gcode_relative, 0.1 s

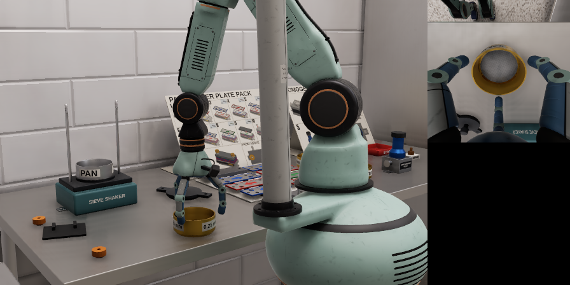R 257 176 51, -2 -1 -100, 51 86 -1, 113, tips 0 -65 147, 55 32 147, -55 32 147. Base. Camera -744 850 460, 79 -58 -20, -59 -81 0

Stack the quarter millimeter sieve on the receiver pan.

G91 G1 X-0.4 Y0.3 Z-5.1 A0.0 B0.0 C0.0 S97.5
M100 (thumb) 0.0 2.4 0.1
M100 (index) -1.9 -1.6 0.0
M100 (middle) 2.9 -1.6 0.0
